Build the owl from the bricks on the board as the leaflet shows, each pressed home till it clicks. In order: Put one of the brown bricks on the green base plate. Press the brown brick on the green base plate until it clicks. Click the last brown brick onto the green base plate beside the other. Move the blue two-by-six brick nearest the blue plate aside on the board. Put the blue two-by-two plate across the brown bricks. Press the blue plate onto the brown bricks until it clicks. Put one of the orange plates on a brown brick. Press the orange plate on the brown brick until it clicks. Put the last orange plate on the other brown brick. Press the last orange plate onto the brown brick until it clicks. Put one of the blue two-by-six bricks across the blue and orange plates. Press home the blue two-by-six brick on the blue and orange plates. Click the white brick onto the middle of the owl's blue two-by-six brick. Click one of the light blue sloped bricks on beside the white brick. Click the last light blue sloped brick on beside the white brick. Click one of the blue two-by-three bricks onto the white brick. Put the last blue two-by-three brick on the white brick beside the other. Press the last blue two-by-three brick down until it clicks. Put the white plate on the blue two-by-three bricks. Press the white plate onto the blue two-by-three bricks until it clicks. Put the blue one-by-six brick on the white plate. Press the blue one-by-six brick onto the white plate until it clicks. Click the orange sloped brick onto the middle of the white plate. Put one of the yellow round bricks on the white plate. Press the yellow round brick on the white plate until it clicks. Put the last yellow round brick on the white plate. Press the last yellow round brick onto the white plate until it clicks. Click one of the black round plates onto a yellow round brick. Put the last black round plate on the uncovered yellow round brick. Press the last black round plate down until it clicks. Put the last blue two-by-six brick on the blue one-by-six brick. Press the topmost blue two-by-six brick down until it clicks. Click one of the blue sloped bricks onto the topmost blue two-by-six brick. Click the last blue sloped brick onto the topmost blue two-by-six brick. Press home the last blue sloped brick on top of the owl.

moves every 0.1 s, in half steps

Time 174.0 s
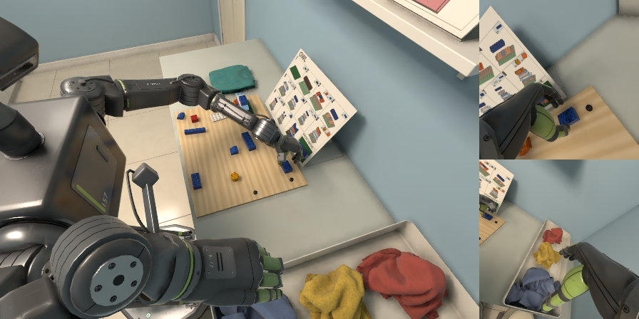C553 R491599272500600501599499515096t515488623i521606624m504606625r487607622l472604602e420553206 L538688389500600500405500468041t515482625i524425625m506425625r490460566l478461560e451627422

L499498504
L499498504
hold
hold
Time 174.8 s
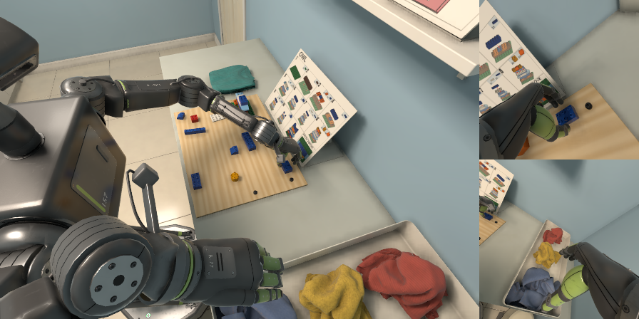C553 R491599272500600501599500515096t515488623i521606624m504606625r487607622l472604602e420553206 L538692389500600500405500468042t515482625i524425625m506424625r490460566l478461560e450628422

L499524501
L497520500
L497512500
hold
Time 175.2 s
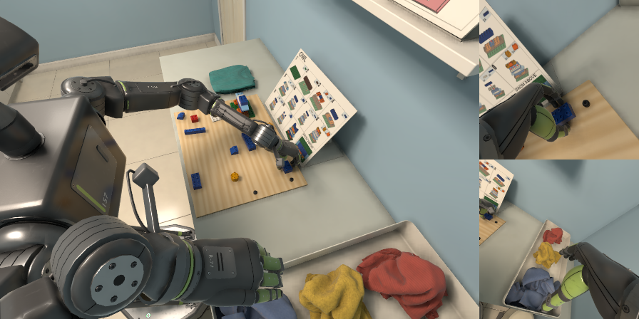C553 R491599272500600501599500515096t515488623i521606624m504606625r487607622l472604602e420553206 L538696389500600500405500468042t515482625i524425625m506424625r490460566l478461560e450631421

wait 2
Lt500494500i500504500m500505500
hold
Lt500494500i500504500m500505500
Lt500495500i500504500m500505500
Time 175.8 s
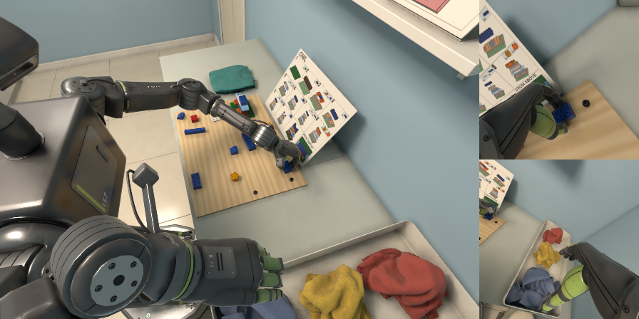C553 R491599272500600501599500515096t515488623i521606624m504606625r487607622l472604602e420553206 L538696389500600500405500468032t515476625i524428625m506429625r490460566l478461560e450631421

Lt500495500i500504500m500505500
Lt500500499i500504500m500501500
Lt501493498i499502500m500503499
Lt502480494i499507498m500508497r500500498l501499498
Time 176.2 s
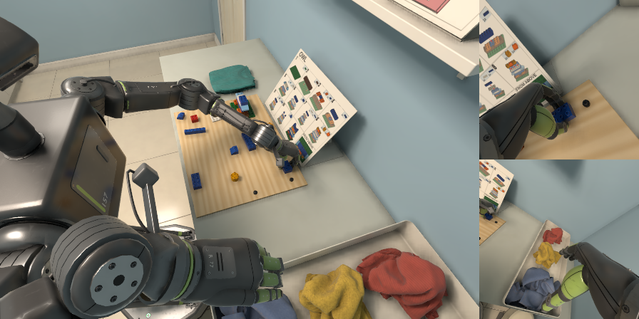C553 R491599272500600501599500515096t515488623i521606624m504606625r487607622l472604602e420553206 L538696389500600500405500468029t515475624i524431625m506431625r490460566l478461560e450631421

Lt503469489i498512496m499514494r500500497
Lt503468488i498515496m499516494l501500497
L499490501i498515496r500500497l501500497e506490500
L499474501r500500497
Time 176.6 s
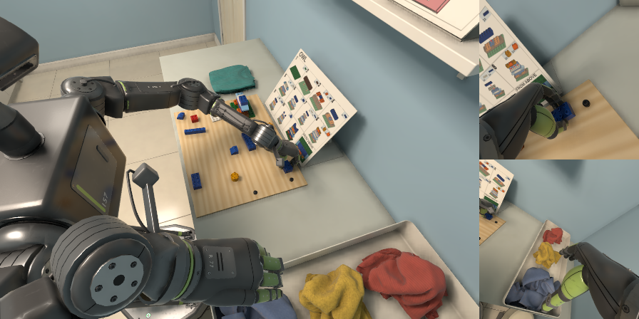C553 R491599272500600501599500515096t515488623i521606624m504606625r487607622l472604602e420553206 L538695390500600500405500468025t515472624i523431625m506432625r490460563l479461557e450630421

L493456513r500500497l500500498
L481448532r500500497l500500498
L473444556
L463448574r500499497l500499498
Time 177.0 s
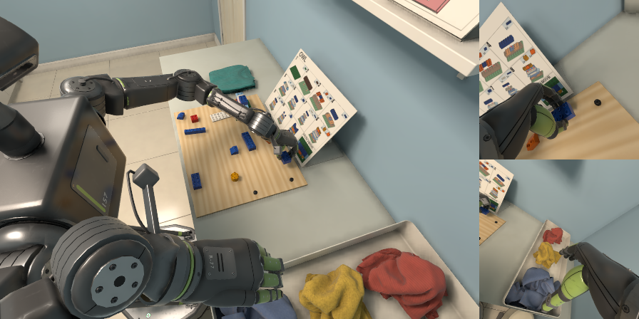C553 R491599272500600501599500515096t515488623i521606624m504606625r487607622l472604602e420553206 L535685396500600500405500468025t515472624i523431625m506432625r490460559l479461554e446625428

L457454585500502500500
L456458590e442468561
L456464592501502501500r500499499l500499498e444466554
L456468592e438472548
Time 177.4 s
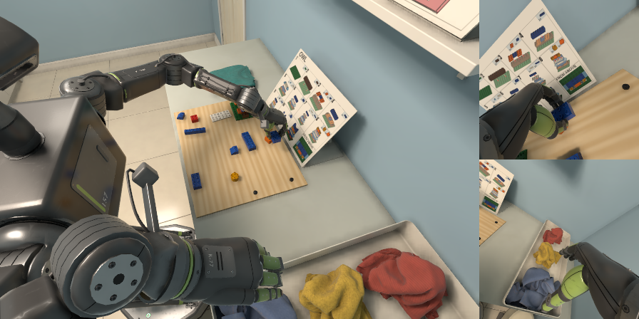C553 R491599272500600501599499515096t515488623i521606624m504606625r487607622l472604602e420553206 L527677413500600500405500469025t515472624i523431625m506432625r490459557l478460552e433618442

L454470591500502500500e434474544
L453474592r500499499l500499500
L454476594500502500500
L454478594499504501500
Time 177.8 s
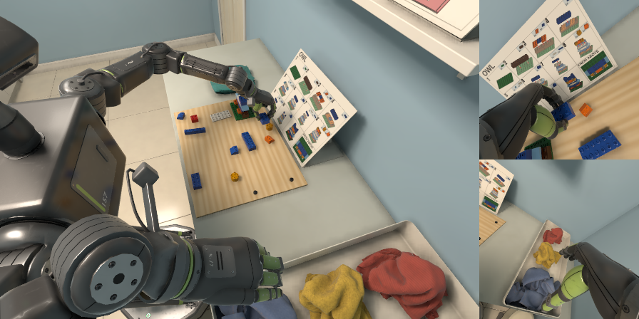C553 R491599272500600501599500515096t515488623i521606624m504606625r487607622l472604602e420553206 L516671436500600500404500470025t515472624i523431625m506432625r490458556l478458551e419613451

L454480594
L453482595500502500500
L453486595
L453488592500502500500
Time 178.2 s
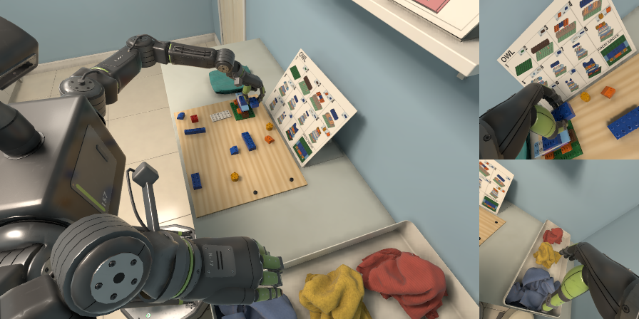C553 R491599272500600501599500515096t515488623i521606624m504606625r487607622l472604602e420553206 L505667457500600500404500472025t515472624i523431625m506432625r490458556l478458551e406609455

L454492591t502470488r499499500
L456496590500502500500
L460504580
L468510564503502500500
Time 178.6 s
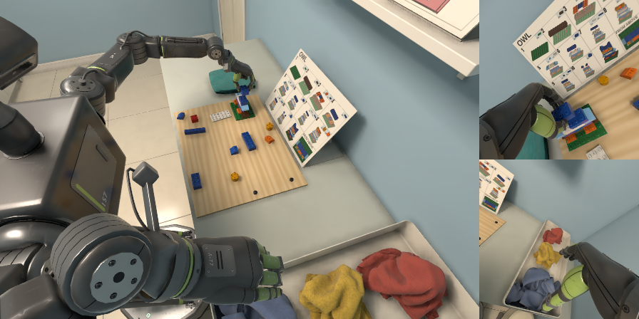C553 R491599272500600501599499515096t515488623i521606624m504606625r487607622l472604602e420553206 L496667477500600499404500474025t514472624i523431625m506431625r490457556l478458551e399607456

L475514546
L485518525
L493514510
L496506501
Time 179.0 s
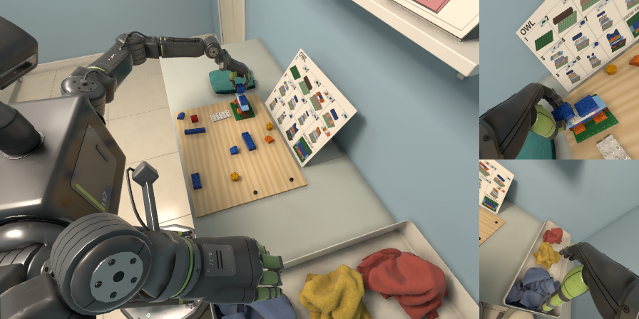C553 R491599272500600501599499515096t515488623i521606624m504606625r487607622l472604602e420553206 L492671484500600500403500474025t514472624i523431625m506431625r489457556l478458551e399608456

hold
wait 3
L500496497
L500496494
L500496494
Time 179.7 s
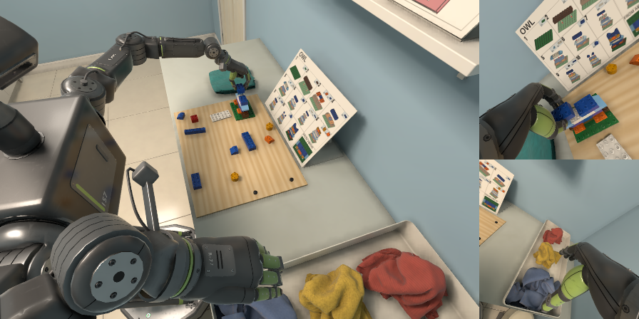C553 R491599272500600501599500515096t515488623i521606624m504606625r487607622l472604602e420553206 L492671484500600500403500474025t514472624i523431625m506431625r489457556l478458551e399608456

hold
Lt503471489i499516495m499516493
hold
L500498497499500499500
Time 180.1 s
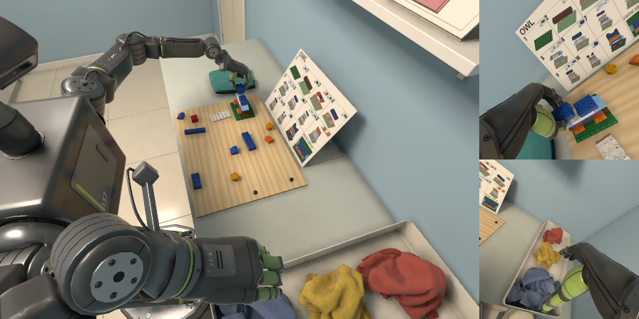C553 R491599272500600501599500515096t515488623i521606624m504606625r487607622l472604602e420553206 L493671484500600500403500474025t514472624i524432625m505432625r489457556l478458551e399608456

L499504496499502496500
L496512496499502496500
L496518496499502496500
L497518497
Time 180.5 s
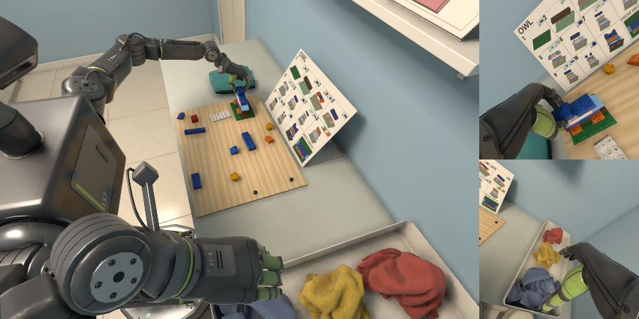C553 R491599272500600501599499515096t515488623i521606624m504606625r487607622l472604602e420553206 L492674483503600499403503476025t514472624i524432625m505432625r489457556l478458551e398609456

L499516499
L499510499
L500504497
hold
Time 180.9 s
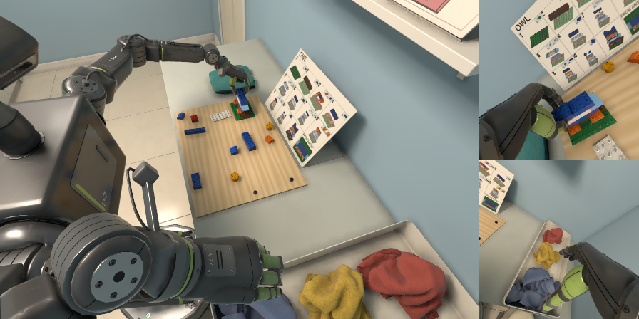C553 R491599272500600501599500515096t515488623i521606624m504606625r487607622l472604602e420553206 L493677483503600499403503476025t514472624i524432625m505432625r489457556l478458551e398610456

hold
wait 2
L499498499500498500500e504492501
L500500497
L500500497
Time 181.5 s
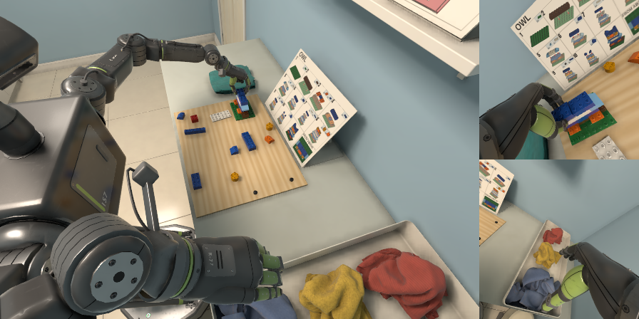C553 R491599272500600501599500515096t515488623i521606624m504606625r487607622l472604602e420553206 L493677483503600499403503475025t514472624i524432625m505432625r489457556l478458551e399609456

L497506497
L497510497
L497514497
L497518497
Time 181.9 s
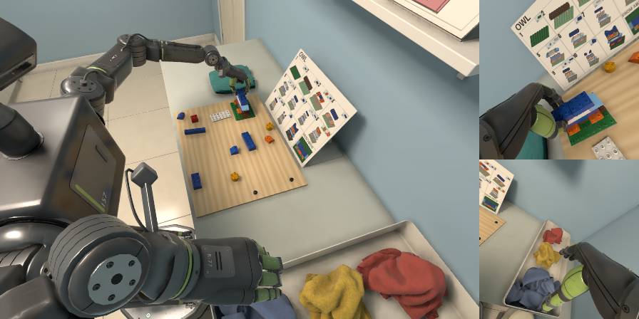C553 R491599272501600501599499515096t515488623i521606624m504606625r487607622l472604602e420553206 L493678483504600499403503475025t514472624i524432625m505432625r489457556l478458551e399609456

L499522499
L499526499
L496524499
L496520499
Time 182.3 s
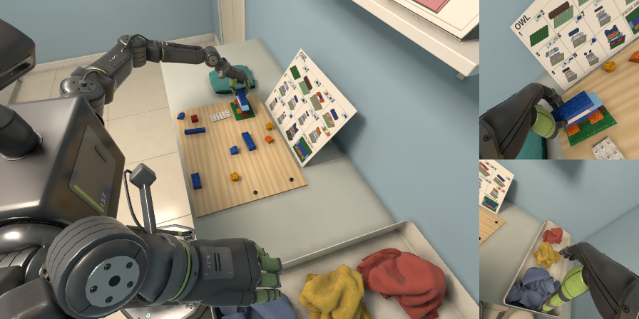C553 R490599272501600501599499515096t515488623i521606624m504606625r487607622l472604602e420553206 L493679483504600499403504474025t514473624i524432625m505432624r489457556l478458551e399610456

L496510499
L496500499
L496498499
hold
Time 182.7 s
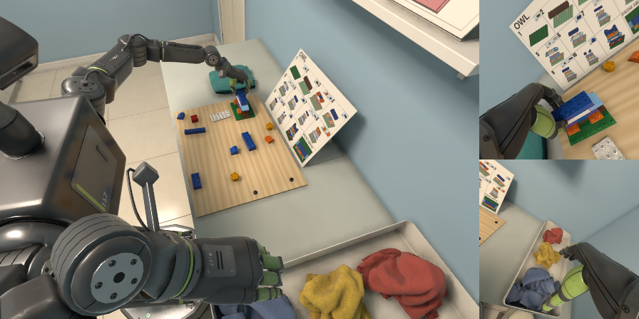C553 R491599272500600501599500515096t515488623i521606624m504606625r487607622l472604602e420553206 L493678483503600499403503475025t514473624i524432625m505432624r489457556l478458551e399609456

hold
Lt503477493i498511497m500511496
Lt501492498i499504499m500504499
L499498499t500501500i500499500m500499500
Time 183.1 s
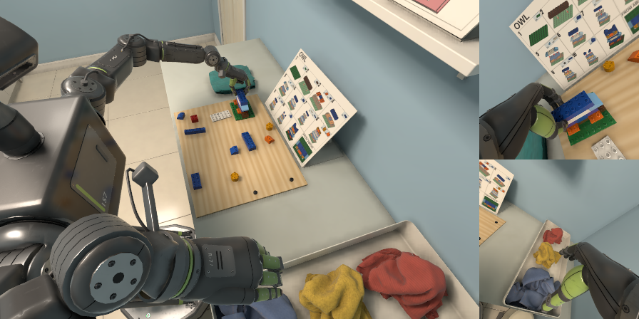C553 R491599272500600501599499515096t515488623i521606624m504606625r487607622l472604602e420553206 L493678483503600499403503475027t514473624i523431625m505431625r489457556l478458551e399609456

Lt500503500i501497500m500497500
Lt500505500i501495500m500495500
Lt501508500i500493500m500493500r500502503l501502503
Lt501506500i500496500m500497500r500501503l500501503
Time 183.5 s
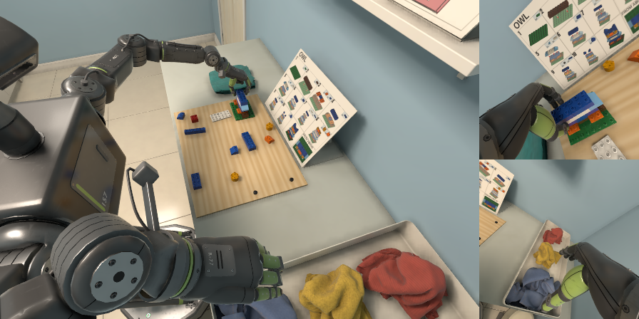C553 R491599272500600501599500515096t515488623i521606624m504606625r487607622l472604602e420553206 L492679483503600499403502475040t514480624i524425625m506425625r490458558l478459553e399609456

Lt501503500i500499500m501499500r500502506l500501504
L500494497r500500504
L499482499r500500504
L499470499r500500502l501500502
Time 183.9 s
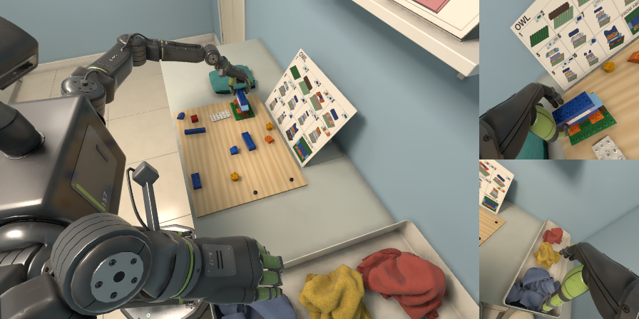C553 R491599272500600501599500515096t515488623i521606624m504606625r487607622l472604602e420553206 L492676483503600499403502475042t515482624i524425625m506425625r490459563l478460556e399609456

L499464499r500500502
L504464499r500500502
L517474503501500501500l500500501
L530484505503500503500r500501501
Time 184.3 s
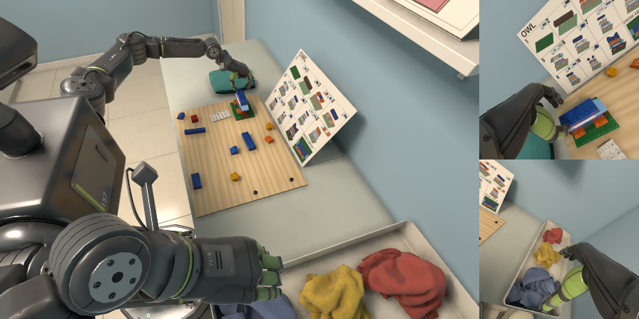C553 R491599272500600501599499515096t515488623i521606624m504606625r487607622l472604602e420553206 L494671484502600499403502475042t515482624i524425625m506425625r490459565l478460558e399608456

L532494505
L527498505500500503500l501501501
L516498502
hold
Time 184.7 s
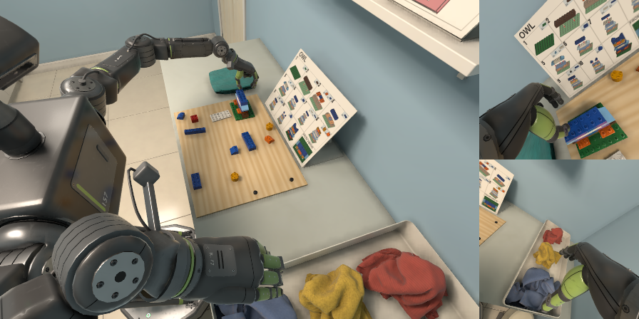C553 R491599272500600501599500515096t515488623i521606624m504606625r487607622l472604602e420553206 L500671485500600499403500475042t515482624i524425625m506425625r490460566l479460559e406610455

Ll500501501
hold
hold
hold
L499508496
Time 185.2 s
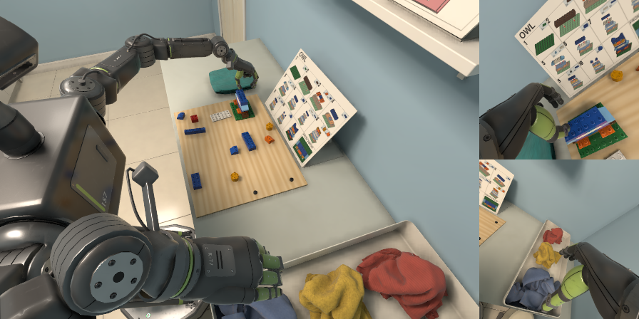C553 R491599272500600501599500515096t515488623i521606624m504606625r487607622l472604602e420553206 L500671485501600500403500475042t515482624i524425625m506425625r490460566l478461560e406610455

L497518497
L497522497
L499520499
L499518499
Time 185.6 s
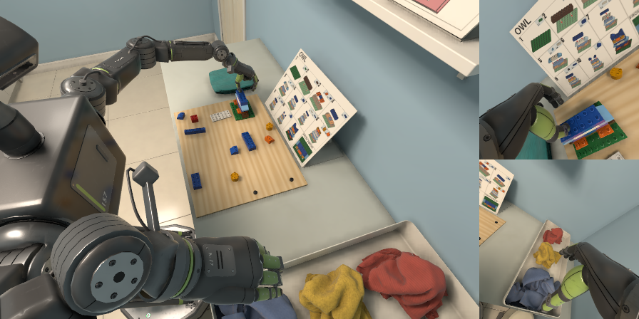C553 R491599272500600501599499515096t515488623i521606624m504606625r487607622l472604602e420553206 L500675485501600500403501475042t515482624i524425625m506425625r490460566l478461560e407611454

L496522499
L497528500t501500501
L497534500
L497534500501502501500
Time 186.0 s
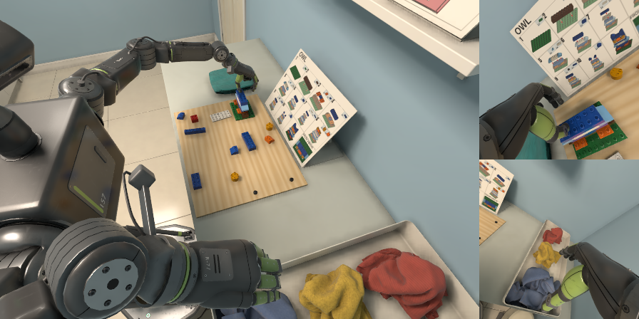C553 R490599271501600501599499515096t515488623i521606624m504606625r487607622l472604602e420553206 L500675484501600500403501474041t514481623i524425625m506425625r490460566l478461560e408612454

L497532500
L499518501t502502502
L499504501
L499496501
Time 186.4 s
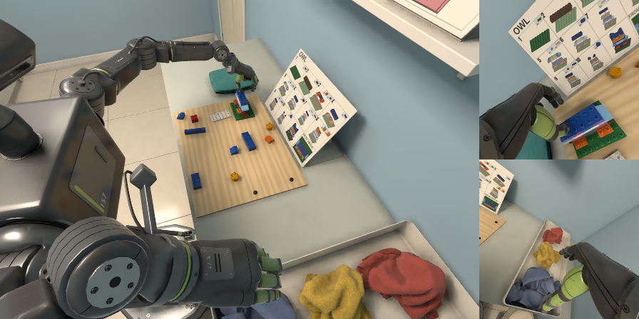C553 R491599272500600501599499515096t515488623i521606624m504606625r487607622l472604602e420553206 L500675484500600500403500475040t515480625i524425625m506425625r490460566l478461560e408611454

L497492500
L496484499
L496478499
L497482497t500500499
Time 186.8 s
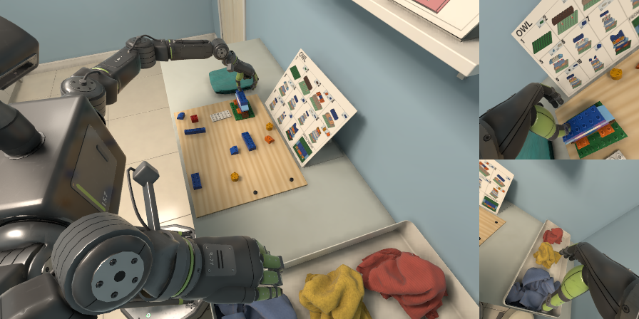C553 R491599272500600501599500515096t515488623i521606624m504606625r487607622l472604602e420553206 L500672485500600500403500475042t516482625i524425625m506425625r490460566l478461560e406610455

Lt499499499
hold
hold
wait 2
L499490499
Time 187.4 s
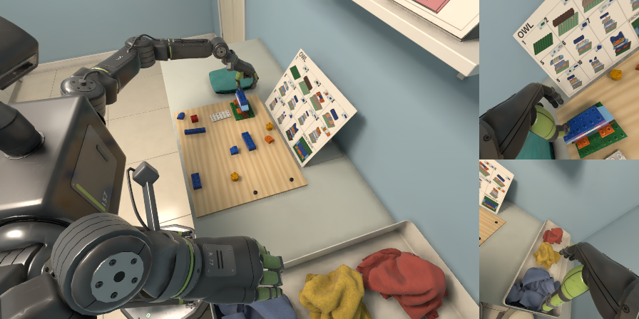C553 R491599272500600501599500515096t515488623i521606624m504606625r487607622l472604602e420553206 L500672484500600500403500475041t515481624i524425625m506425625r490460566l478461560e406610455

L499482499
L499474499
L499472499
L497474497
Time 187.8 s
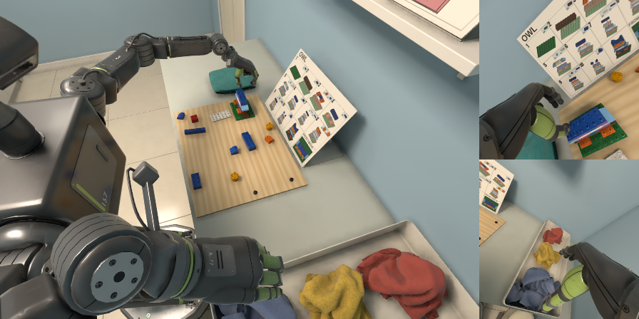C553 R491599272500600501599500515096t515488623i521606624m504606625r487607622l472604602e420553206 L500668485500600500403500475041t515481624i524425625m506425625r490460566l478461560e406609455

L497480497
L499488499
L499494499
hold
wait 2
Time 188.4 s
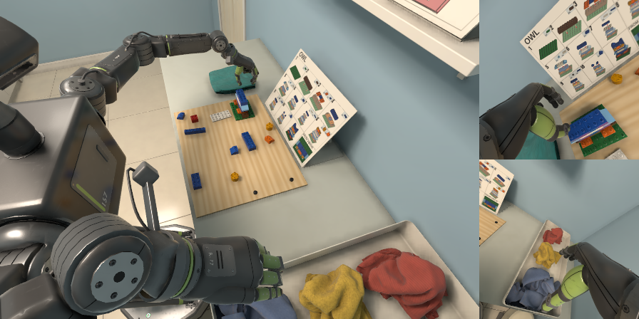C553 R491599272500600501599500515096t515488623i521606624m504606625r487607622l472604602e420553206 L500665485500600500403500475041t515481624i524425625m506425625r490460566l478461560e405608455

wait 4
Lt500501500i499499501m500501500
Lt500507501i498491502m499510496
Lt500518501i496481501m498524480
Lt500524500i493475499m499529460
Lt500523498m501519462
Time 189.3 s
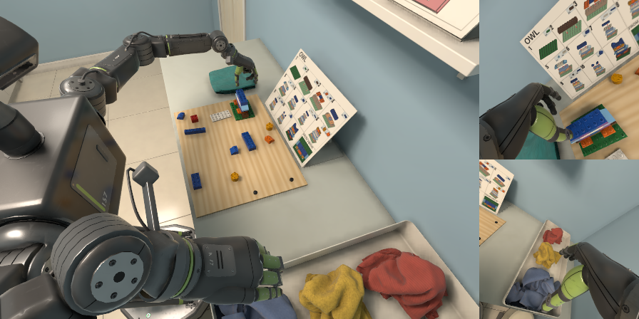C553 R491599272500600501599500515096t515488623i521606624m504606625r487607622l472604602e420553206 L500665485500600500403500475055t515498626i520405626m505450602r490460566l478461560e405608455

Lt500514497i495489497m501505476
Lm501502491
Lm501501494
Li500499500m500500496
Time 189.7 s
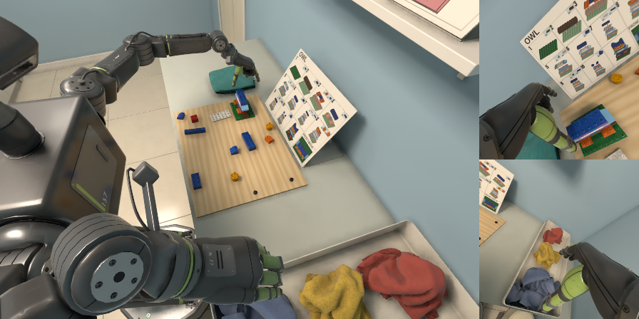C553 R491599272500600501599500515096t515488623i521606624m504606625r487607622l472604602e420553206 L500665485500600500403500475071t515512623i515395624m506457577r490460566l478461560e405608455

hold
hold
hold
L493492496500508500500t500485501i500512502
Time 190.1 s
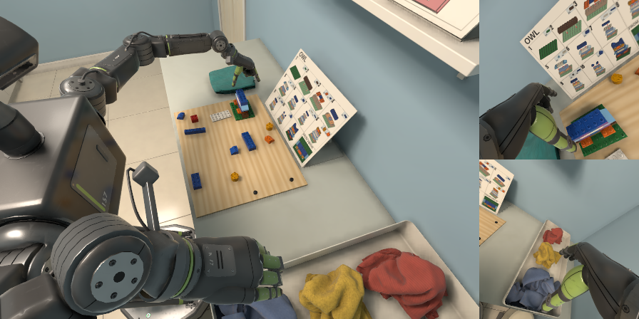C553 R491599272500600501599500515096t515488623i521606624m504606625r487607622l472604602e420553206 L500665484500600500403500476071t515511623i515395624m506456575r490460566l478461560e405608455

L487488493500518500500t500483499
L480492491500528500500t500485496i500512500
L475498485500534500500t500489490i500511491
L468506481500536500500t501491486i500512486
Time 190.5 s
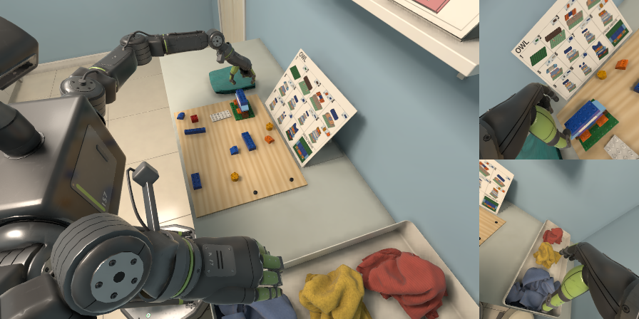C553 R491599272500600501599500515096t515488623i521606624m504606625r487607622l472604602e420553206 L495664482500600500400500498039t515490617i515415620m506456575r490460566l478461560e403608455

L462510478500538500500t501493494i500507494m500500499
L457516475500538500500t500491499i501511496m500500497r500500498l501499498
L455520474500538500500t499498498i500501499m500501500r501500500l501500500
L452524474500538500500t500493495i501506497m500500499r500500499l501499499
